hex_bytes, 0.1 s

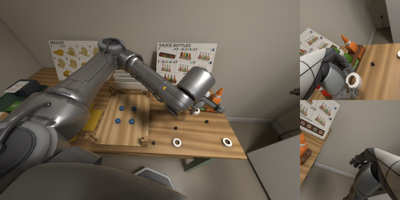R 572 283 234, 0 100 0, 33 0 94, 104, tips 9 -10 133, 25 112 135, 6 113 135, -11 113 131. L 216 386 284, 0 100 -1, -71 -1 -70, 33, tips 14 -23 134, 26 -73 136, 7 -72 135, -11 -47 60. Base. Camera 530, 0 75 66, 100 0 0

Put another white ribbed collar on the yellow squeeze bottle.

8008008008008008000008008008008008008008008008008008008007CE79F7C57F87FB722D2C800800800800800800800800800800800800800800800
